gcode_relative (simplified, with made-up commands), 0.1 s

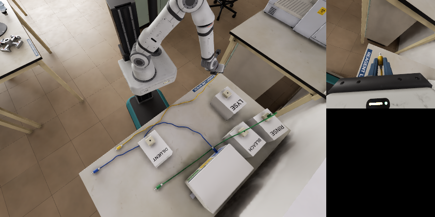R 273 471 117, -3 66 -75, 79 47 39, 14. Base. Camera 689 -173 927, -38 19 -91, 45 89 0

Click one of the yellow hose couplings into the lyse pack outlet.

G91 G1 X3.6 Y-2.6 Z8.5 A-0.9 B-3.0 C1.9 S0.2
